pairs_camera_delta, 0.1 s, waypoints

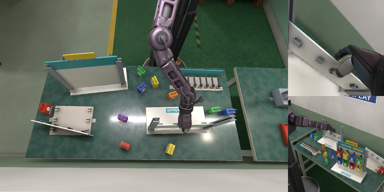R 208 152 771, -2 40 92, 5 92 -39, 26, tips 12 20 104, 18 59 105, 7 58 105, -8 33 52, -18 32 47. Base. Camera 920, 4 -34 -94

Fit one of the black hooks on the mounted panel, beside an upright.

position x=+1 y=+0 z=-1 grip=+1 thumb thumb_x=+1 thumb_y=-1 thumb_z=+0 index index_x=+1 index_y=+0 index_z=+0 middle middle_x=+0 middle_y=+1 middle_z=+0 ring ring_x=+0 ring_y=+0 ring_z=+3 little little_x=+0 little_y=+1 little_z=+2 | base forward=+0 left=+1 turn_left=+0.0
